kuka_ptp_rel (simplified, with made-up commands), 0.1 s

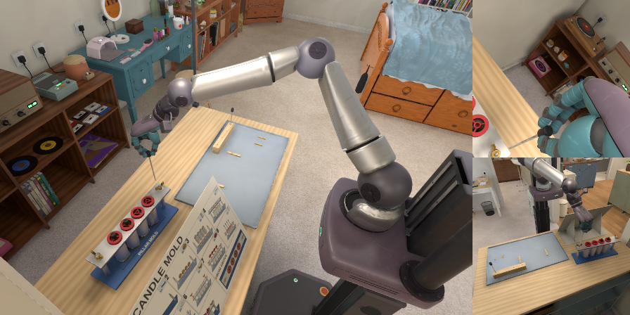R joints 35 58 59 76 -55 36 8, 707 32 288, 0 0 -100, 94 35 0, 7, tips 15 35 125, 24 56 126, 7 57 125, -10 40 63, -21 39 57. Torso joints 859. Base. Camera 279 539 891, 20 -69 -70, -93 -35 8

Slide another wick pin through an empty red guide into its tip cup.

PTP_REL {A1 -2.47, A2 0.34, A3 -0.06, A4 -1.40, A5 -0.42, A6 0.30, A7 0.48}
GRIP(0.0)
